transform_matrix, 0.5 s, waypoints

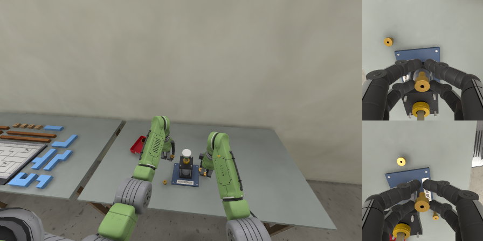R 499 -83 171, 2 12 -99, -99 13 -1, 2, tips 18 -10 144, 18 8 143, -18 17 146, -18 -19 146. L 576 124 170, -1 -12 -99, 99 -13 1, 3, tips 19 10 144, 18 -9 144, -18 -18 146, -18 18 146. Base. Camera 119 8 842, 76 7 -64, 10 -100 0
right matrix: -0.129 -0.991 0.023 0.499 -0.984 0.131 0.118 -0.083 -0.120 -0.008 -0.993 0.171; gripper: 0.002; thumb: 0.018 -0.010 0.144; index: 0.018 0.008 0.143; middle: -0.018 0.017 0.146; ring: -0.018 -0.019 0.146
left matrix: 0.127 0.992 -0.009 0.576 0.985 -0.127 -0.116 0.124 -0.116 0.006 -0.993 0.170; gripper: 0.003; thumb: 0.019 0.010 0.144; index: 0.018 -0.009 0.144; middle: -0.018 -0.018 0.146; ring: -0.018 0.018 0.146
base: 0.000 0.000 0.000

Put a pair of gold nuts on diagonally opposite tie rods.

right matrix: -0.180 -0.984 0.020 0.526 -0.977 0.181 0.115 -0.038 -0.116 0.001 -0.993 0.191; index: 0.018 0.008 0.142; middle: -0.018 0.008 0.143; ring: -0.018 -0.010 0.143
left matrix: 0.181 0.983 -0.019 0.598 0.977 -0.182 -0.113 0.077 -0.115 0.002 -0.993 0.190; gripper: 0.002; thumb: 0.019 0.009 0.144; index: 0.018 -0.009 0.143; middle: -0.018 -0.009 0.143; ring: -0.018 0.008 0.143
